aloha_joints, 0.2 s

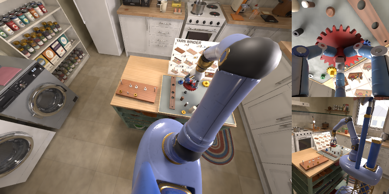R joints 8 23 -3 106 1 51 -28, 493 -84 138, 1 0 -100, 96 27 1, 16, tips 0 -16 132, 13 8 132, -14 8 131. Torso joints 584. Base. Camera 6 163 712, 49 9 -87, 18 -98 0
[0.146, 0.394, -0.055, 1.845, 0.025, 0.896, -0.488, 0.11, 0.000, -0.016, 0.132, 0.013, 0.008, 0.132, -0.014, 0.008, 0.131, 0.584, 0.000, 0.000, 0.000]

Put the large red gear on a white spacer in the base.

[0.036, 0.357, 0.003, 1.894, -0.006, 0.886, -0.447, 0.01, 0.000, -0.001, 0.120, -0.008, -0.005, 0.112, 0.007, -0.004, 0.113, 0.584, 0.000, 0.000, 0.000]
